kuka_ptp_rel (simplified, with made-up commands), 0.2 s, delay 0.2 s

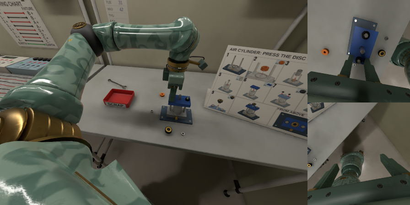R joints 146 45 -102 100 -104 129 -171, 464 -227 263, 0 0 -100, 0 -100 0, 110. L joints 124 49 -98 112 142 -113 41, 478 216 119, -1 1 -100, -85 -53 0, 30. Torso joints 219. Base. Head 42 44. Camera 181 55 396, 54 48 -69, 67 -75 0

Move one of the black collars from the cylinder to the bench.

L: GRIP(0.0)
